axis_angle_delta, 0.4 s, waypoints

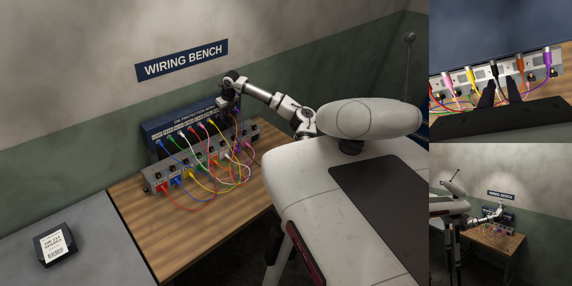R 864 105 1090, 18 7 -98, 36 -93 0, 24. Base. Camera -212 439 1872, 73 -19 -65, -26 -97 -1

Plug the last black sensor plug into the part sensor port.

position: -7.4 -12.1 -1.5; rotation: 0.01 0.03 -1.00 21.5
base: 0.0 0.0 0.0
